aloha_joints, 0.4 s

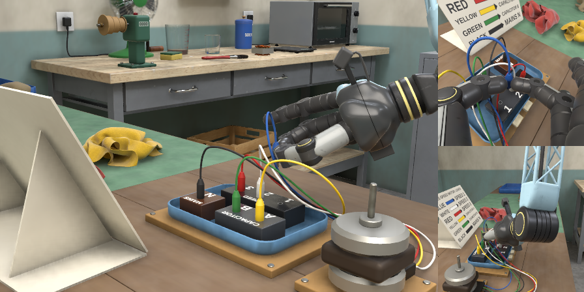R joints 6 65 21 118 45 -78 73, 755 -25 120, 73 -53 -44, -57 -82 5, 4, tips 0 -18 158, 30 95 176, 0 10 161, -30 95 177. Torso joints 663. Base. Camera 1174 658 333, -41 -88 -25, -91 42 1
[0.097, 1.133, 0.367, 2.054, 0.778, -1.355, 1.268, 0.02, 0.000, -0.018, 0.158, 0.030, 0.095, 0.176, 0.000, 0.010, 0.161, -0.030, 0.095, 0.177, 0.663, 0.000, 0.000, 0.000]

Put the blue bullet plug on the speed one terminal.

[0.068, 1.203, 0.371, 2.006, 0.787, -1.404, 1.317, 0.00, 0.000, -0.003, 0.148, 0.030, 0.094, 0.177, 0.000, -0.012, 0.147, -0.030, 0.094, 0.177, 0.663, 0.000, 0.000, 0.000]
